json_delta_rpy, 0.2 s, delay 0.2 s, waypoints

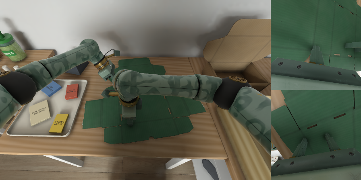R 409 21 15, 0 0 -100, 100 1 0, 59. L 587 80 19, -19 -54 -82, -96 -7 27, 0. Base. Head 0 52. Camera 171 0 491, 62 0 -78, 0 -100 0

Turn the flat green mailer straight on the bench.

{"right": {"position": {"x": 0.8, "y": 6.2, "z": -4.4}, "rotation": {"roll": 0.4, "pitch": -0.1, "yaw": -3.6}}, "left": {"position": {"x": 4.5, "y": -9.2, "z": -6.0}, "rotation": {"roll": 0.0, "pitch": 0.0, "yaw": -3.2}}, "base": {"forward": 0.2, "left": -0.2, "turn_left": 0.0}, "head": {"pan": -0.1, "tilt": 0.0}}
